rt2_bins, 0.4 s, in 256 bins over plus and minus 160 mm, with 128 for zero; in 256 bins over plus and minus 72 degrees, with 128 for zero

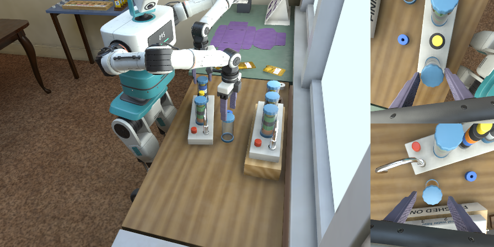R 483 -70 162, -1 1 -100, 8 100 0, 80. L 280 112 170, 0 0 -100, -79 -61 0, 65. Base. Camera 795 -985 946, -38 65 -66, 89 45 -7

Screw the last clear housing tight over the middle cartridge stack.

0 128 128 106 128 128 128 95 128 128 128 128 128 128 107 128 128 128
